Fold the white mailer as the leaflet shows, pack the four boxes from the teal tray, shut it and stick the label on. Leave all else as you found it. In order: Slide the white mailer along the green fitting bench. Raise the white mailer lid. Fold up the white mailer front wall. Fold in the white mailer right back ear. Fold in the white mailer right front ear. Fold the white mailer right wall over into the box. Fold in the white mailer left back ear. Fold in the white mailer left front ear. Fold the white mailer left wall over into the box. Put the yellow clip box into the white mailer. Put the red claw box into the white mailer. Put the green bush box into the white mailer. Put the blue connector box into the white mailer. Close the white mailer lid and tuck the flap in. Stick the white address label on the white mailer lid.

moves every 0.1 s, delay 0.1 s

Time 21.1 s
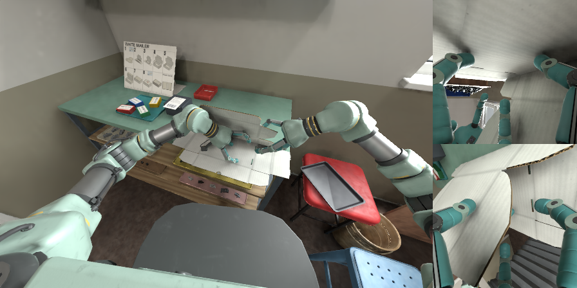C546 R544596346432569525524553419089t500448646i545527646m455526646e626579281 L523612355569572511450536579090t500552647i548474646m454474646e421589320 E507546

R500499500500500500500 Lt500510500
Rt500501500
R500498502499502501500 Lt500507500i503502500m502501500
R500493511491510509500t500501500 Lt500497500i492504500m508505500
R500488523483520517500 Lt500490499i484508498m515509498
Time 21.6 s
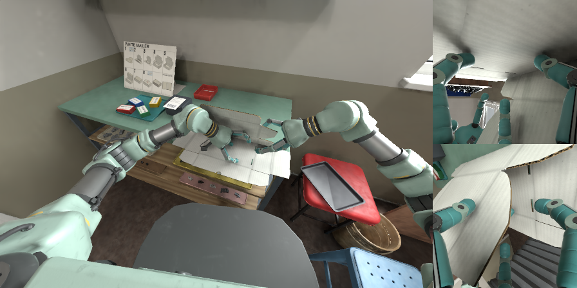C546 R544595347432568525521551417089t500448646i545527646m455526646e626579281 L523612355569572511450536579088t500551646i547474647m456475646e421589320 E507546

R501485532475527523500 Lt500489499i483510498m514508498
R503485537470529525500t500500501 Lt500495500i492504499m505503499
R504486540467529524500 Lt500511502i511493501m488493501
R505490542466528522500 Lt500516502m486492502
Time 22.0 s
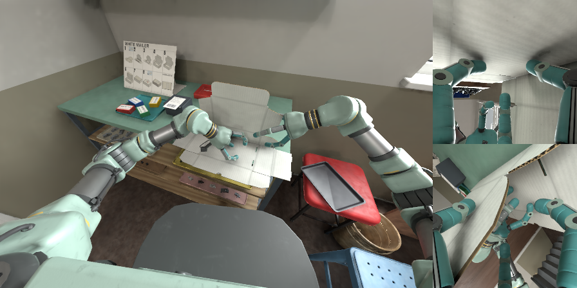C546 R545590358423558527483523404089t500448647i545527646m455526646e621583285 L522613355569572512450535579065t500541645i535480646m465480645e421589319 E507546

R508497545466527516500 Lt500518502
R512504545468524509500 Lt500518501i509496500
R523513534477516500500 Lt500518501i508497500
R534518520488507492500 Lt500519501i508497501
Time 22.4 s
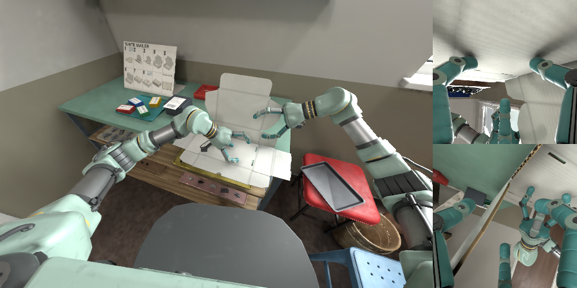C546 R548591373423558528457485411089t500447647i545527646m455526646e614580293 L523613354569572512450535579083t500546646i542474646m455474647e421589320 E507546

R543520504497499485500 Lt500520501i508498501
R547519494501493480500 Lt500522501i508498501
R547518485502489476500 Lt500522500i508499500
R544515482503488474500 Lt500523499i508499500
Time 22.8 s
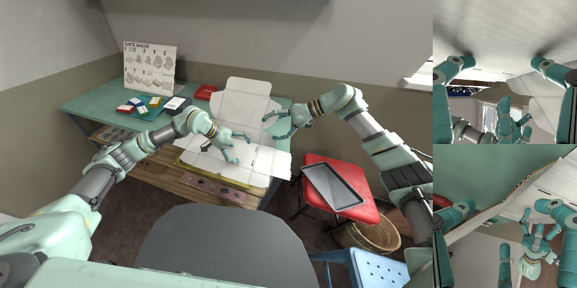C546 R563598373435572523458492409089t500448647i545527646m455526646e618573293 L523612354569572511450536579086t500548647i545473647m454474647e421589320 E507546

R531510485502490480500 Lt500523499
Lt500524499
Li508499500
R501500499 Lt500524498
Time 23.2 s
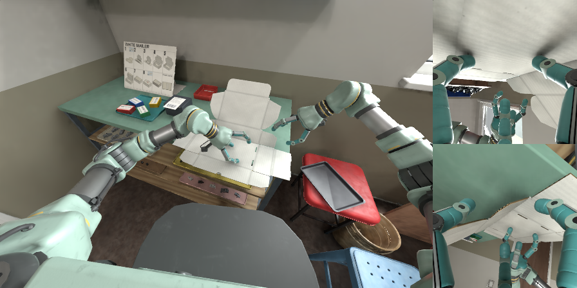C546 R571601369446582520466500406089t500448647i545527646m455526646e621568291 L523612354569572511450536579087t500550647i545473647m454474647e421589320 E507546

Lt500525498
hold
hold
hold
R498500501 Lt500523498i507500499
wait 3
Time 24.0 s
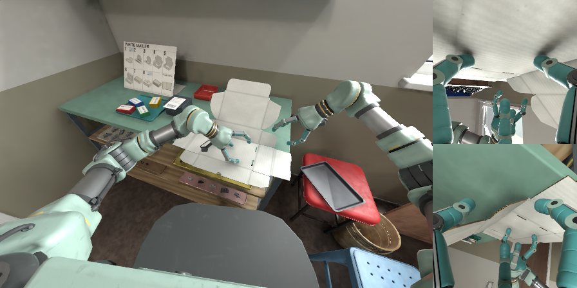C546 R571601369446582520466500406089t500448647i545527646m455526646e621568291 L523612354569571511450535579089t500552646i547473646m454474647e421589320 E507546

R490495487496500490500t500497499i503501500m497502500e498493504 L487495499499499503500t500522498
R483491473492500480500t500496499i504502500m496502500 L476481496501498507500
R476486462490501473500t500494499i505503500m495503500 L461473491505496516500t500518498
R474484457489501470500t500497500i503502500 L453470485511495523500t500499500i497500501
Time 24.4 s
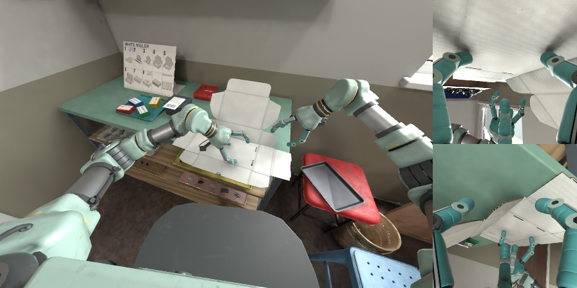C546 R568601364456589515466499406095t500445646i548528647m452528646e620564292 L519610353565575513447532579105t500571645i552473646m454474647e416583320 E507546

R473485456489501469500t500495500i504502500m496503500 L448473481515493529500t500485502i494500501
R470488460489501470500t500497500m498501500 L447478480517493532500m502501500
R463496472491501476500t500496500i503502500m497502500 L446484479516492532500t500489501i495501500
R456504486493500483500i502501500m498501500 L448493478515493529500i496502500
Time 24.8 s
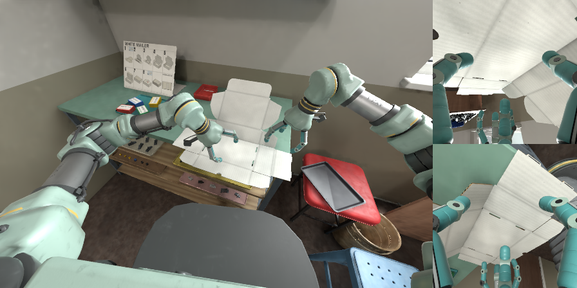C546 R561597350488599505465500406104t500440646i552530647m448530646e614552299 L502602348538588530437501577094t500559647i547473647m455474647e412564324 E507546

R452511499496500490500 L454509474510495521500t500497500
R450515507 L464523471t500497500
R451519511 L477523477t500496500
R453523512 L488514486t500496500
